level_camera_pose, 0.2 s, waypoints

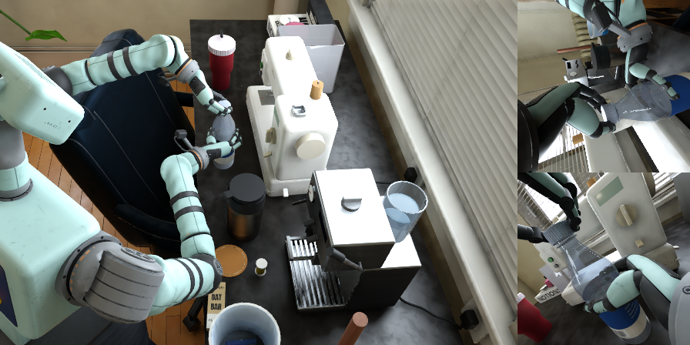R -18 963 948, 10 19 98, 100 0 -10, 54, tips 13 6 106, 18 73 108, 4 72 105. L -20 861 941, 72 65 26, -34 0 94, 24, tips 9 -21 104, 17 -58 104, 4 -57 104. Camera 1082, 6 77 64, 100 -8 0
R495741487510519598600500490054t500500500i500500500m500500500 L495715485572565526466500594024t500500500i500500500m500500500

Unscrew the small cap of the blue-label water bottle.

R496742487511519598599500489039t499535493i499485500m500486497 L495715485566564538450500587000t511455473i500530486m500512495
